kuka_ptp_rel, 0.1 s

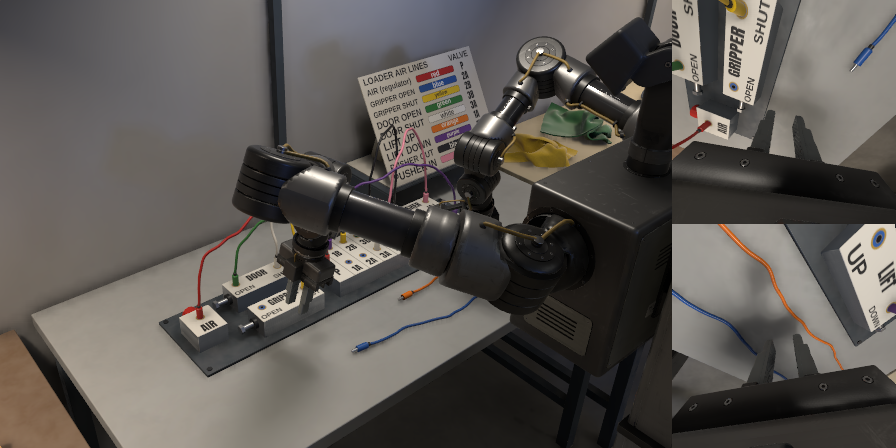R joints 105 3 -124 112 -68 0 -47, 454 -133 82, 9 -23 -97, 87 -45 19, 26. L joints 109 39 -124 112 -70 -4 -104, 512 339 122, 13 15 -98, -98 -11 -14, 26. Torso joints 728. Base. Camera -410 987 1002, 66 -53 -53, -63 -78 0

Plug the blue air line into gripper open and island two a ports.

R: PTP_REL {A1 -0.05, A2 -0.34, A3 -1.38, A4 1.23, A5 -1.24, A6 1.26, A7 -0.99}
L: PTP_REL {A1 -0.27, A2 -4.53, A3 -1.04, A4 1.11, A5 -1.73, A6 0.37, A7 3.95}
